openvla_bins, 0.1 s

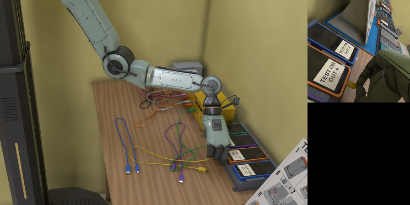R 229 202 1272, -3 84 55, 11 55 -83, 0, tips 18 49 130, 25 64 132, 8 54 76, -13 52 67. Base. Camera 830, 5 -87 -49

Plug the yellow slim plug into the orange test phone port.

128 128 128 128 128 128 0 128 128 128 128 128 128 128 128 128 128 128 128 128 128 128
